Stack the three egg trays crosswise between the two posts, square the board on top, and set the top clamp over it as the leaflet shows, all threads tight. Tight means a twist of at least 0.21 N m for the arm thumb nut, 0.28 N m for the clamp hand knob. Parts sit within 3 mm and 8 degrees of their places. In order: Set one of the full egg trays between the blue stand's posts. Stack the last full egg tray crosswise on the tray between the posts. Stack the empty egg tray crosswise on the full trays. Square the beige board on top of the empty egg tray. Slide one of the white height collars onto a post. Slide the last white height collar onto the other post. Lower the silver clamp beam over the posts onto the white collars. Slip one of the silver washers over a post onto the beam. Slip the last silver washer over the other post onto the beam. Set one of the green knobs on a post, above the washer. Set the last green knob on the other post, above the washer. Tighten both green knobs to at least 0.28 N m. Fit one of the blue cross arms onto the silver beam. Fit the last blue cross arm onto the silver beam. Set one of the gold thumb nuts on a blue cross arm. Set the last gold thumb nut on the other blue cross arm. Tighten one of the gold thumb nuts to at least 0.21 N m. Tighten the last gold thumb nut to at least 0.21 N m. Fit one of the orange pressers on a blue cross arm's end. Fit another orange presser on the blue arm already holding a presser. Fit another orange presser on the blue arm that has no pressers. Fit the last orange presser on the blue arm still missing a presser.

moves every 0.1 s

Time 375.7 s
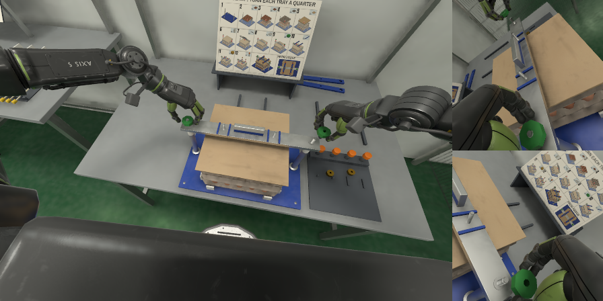C559 R577609331500600500467500594032t516524624i524571625m506571625r490543556l478542551e633542252 L468615351500600500400500501045t515483624i524423626m506423625r490460566l478461560e395542304

R487502493
R489502494
R493502496
R498502499
R500503501
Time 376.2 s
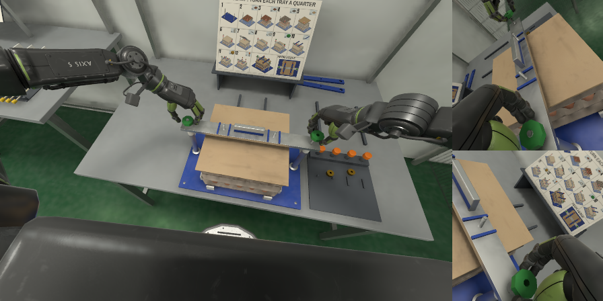C559 R573611329500600500467500594032t516524624i524571625m506571625r490543556l478542551e633542254 L468615351500600500400500501045t515483624i524423626m506423625r490460566l478461560e395542304

R501503502
R501503501
R500503499
R499503499t500515496
R499501499
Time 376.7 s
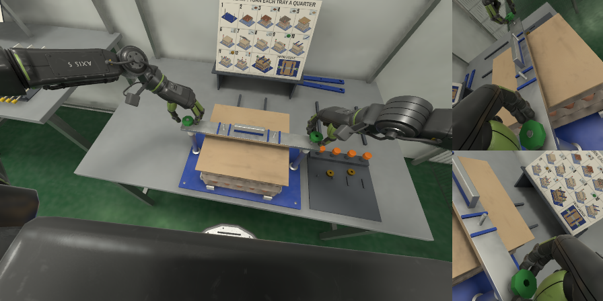C559 R573613330500600500467500594032t516524624i524570625m506571625r490543556l478542551e633542255 L468615351500600500400500501045t515483624i524423626m506423625r490460566l478461560e395542304

hold
hold
R500502499
R500506499
R499508499501500500500
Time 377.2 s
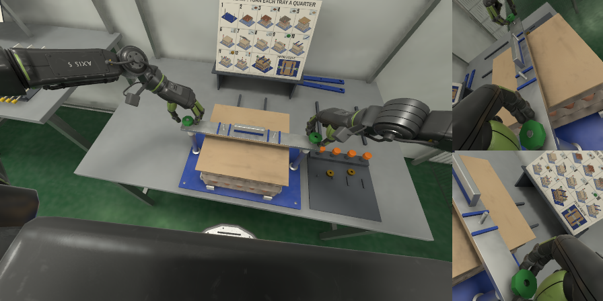C559 R573615330500600500467500594032t515524624i524570625m506571625r490543556l478542551e633543256 L468615351500600500400500501045t515483624i524423626m506423625r490460566l478461560e395542304

R499507499
R499504499501500500500
Rt501517496i499492498m500492497
Rt501519495i499491498m500491497
Rt501521495
R500500499t502525493i499489497m500489496 Lt500495500i500506500m500505500
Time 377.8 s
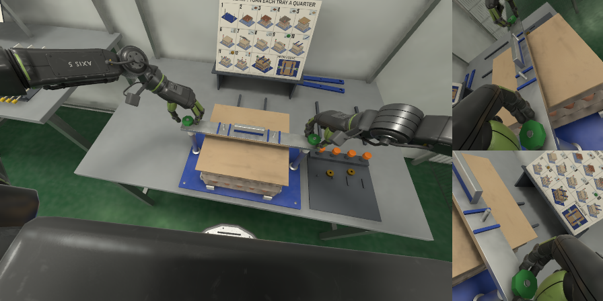C559 R573617330500600501467499594031t515524624i524569625m506570625r490543556l478542551e632544256 L468615351500600500400500501045t515483624i524423626m506423625r490460566l478461560e395542304

R500499499499501500500t503533489i498485496m500485495 L500500499500501500500
R500498499499505500500 L500500499500505500500t500495500i500506500m500505500
R500498499499519500500t503533488i498484495m500484494e498506507 L499499499500520500500t500496500i500505500m500505500
R500499499500535500500t502528491i498485496m499485495 L499499499500536500500t500496500i500501500m500505500
R500498500500545500500t502522493i498488497m499488496 L499500499500545500500t500500499i500502500m501500500
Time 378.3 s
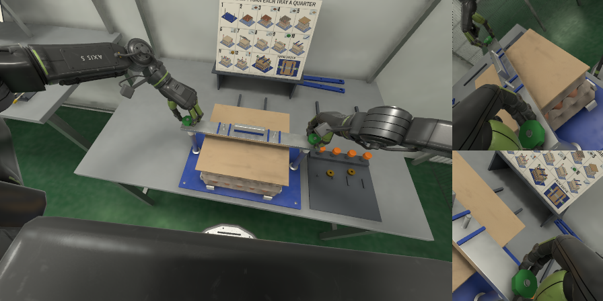C559 R573616330500600500503500600030t515525624i525569625m506571625r490543556l478542551e632546259 L468615351500600500408500538033t515478625i524429626m506429626r490460566l478461560e400544308

R500498500500552500500t502518495i498491498m499490497 L500499499500551500500t501485496i499509497m500507497r500500498l500500498
R500498500500554500500 L500499499500555500500t502470490i498517495m500514494r500500497l501500497
R501498499501555500500 L500499499500556500500t503463486i497520494m499518493
R501498498500556499500 L500499499500557500500t503463485i497520494m499518493r500500497l501499497e547499518
R500499498499556499500e466499543 L501499498501556501500m499519493r500500497
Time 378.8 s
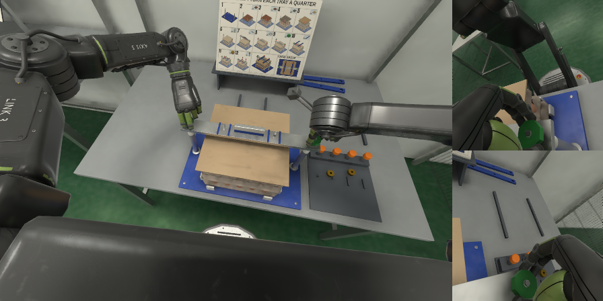C559 R573617330500600500587500550031t515524624i524569625m506571625r490543556l478542551e619549282 L468616350501600500485500599029t516475624i524432625m505430625r490460563l479460556e422548319

R500499498499555500500e465484537 L501498498501556501500t502466487i498518494m500517494l500500498e523497507
R501498497500555500500t502521495i498490498m500490497e466474530 L501498498500556501500t501471490i498516495m500514495r500500497l500500498e530495507
R501498497500556499500t502522494i498489497m500489496e467472525 L501499498500557501500t500475492i499513496m500511496l500500498
R501498497499555499500e474481518 L501499498501557501500t499480495i499510498m500508498r500500497l500499498e518479501
R500498497500555500500m500490497e483492511 L500499498500557501500t498485496i499508498m501507498r500499497l500499498
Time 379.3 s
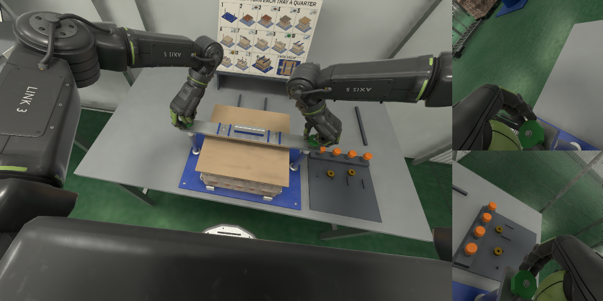C559 R573617330501600500587499451031t516523624i524569625m506570625r490543556l478542551e602539297 L468615350500600501578499562030t516476624i524432625m506430625r491460559l479460553e435542322

R500498496500555500500 L500499497500556501500t498487497i499506499m501505498l500499498e503481498
R500498496500556501500t501522494i499491498 L500499497500557500500t498489498i499505499m500505499
R499498496500556501500e506510497 L499499497500557500500t498488497m500506498r499499499l500499499
R499498496500554501500 L499499497501556500500t499483496i498508498m500508498
R499498496500554501500t501521494i498492498m499492497 L499499497501556499500t499482495i499509498m500508497r499498499
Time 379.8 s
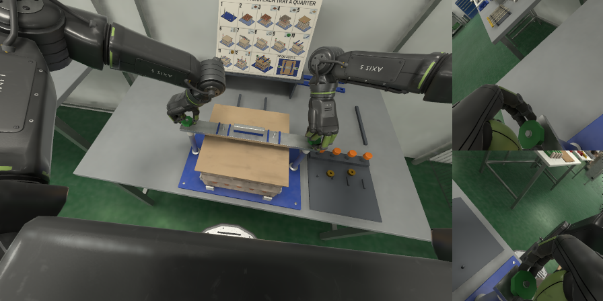C559 R573616330500600500502500400031t515523625i524568625m507569625r490543556l478542551e602541296 L468615350500600500593501463031t516476624i524431625m506430625r490459556l478458551e430532319

R499498496500555500500t502520495i498493498 L498498497500556499500t499481495i499510498m500509497
R498498497500555500500t502519495 L498498497500556500500t499480495e462495486
R498498497501555501500t503520495 L499498497500557499500e450508481
R498498497501556501500t503521494 L499498498500557499500t499481495e442515475
R498498497501555500500t503522494i499493498 L498498498501556499500t500483495i498508497e447516471
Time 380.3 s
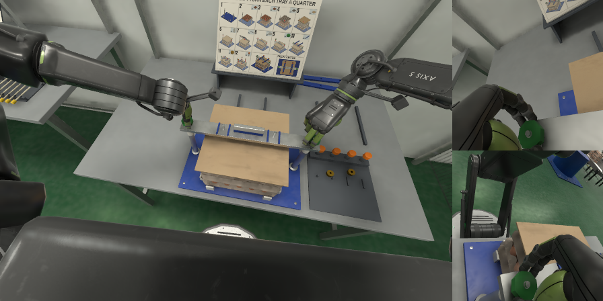C559 R573617330501600499415500448031t514522624i523568625m506569625r490543556l478542551e616544284 L468616350499600499513500401030t515476624i525432626m507430625r490457556l478458551e408532311

R499498498501556500500t503523494 L498498498501557499500t500485496i498507498m500507497
R499498498501550501500t504524493i499492498m500491497 L498498498500551498500t499486497m500507498
R499498498501541501500 L498498498500542498500t499483496i499508498m499508497
R499498498502534500500 L498498498500535498500t500480494i498511497m499510496
R498497499502529500500 L499498499500530499500t500479494e505479498
